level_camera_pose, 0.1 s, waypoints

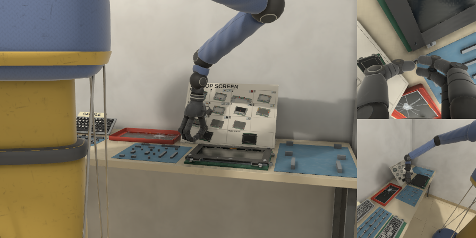R 63 420 1784, -8 100 2, -72 -5 -69, 3, tips 0 -14 158, 15 12 160, -15 10 159. Base. Camera 442, 0 18 98, 100 0 0
R516605696492600502428495431003t500500500i500500500m500500500 B500500500

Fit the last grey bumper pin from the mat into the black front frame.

R516604696492600502428495431001i500498499m500500501
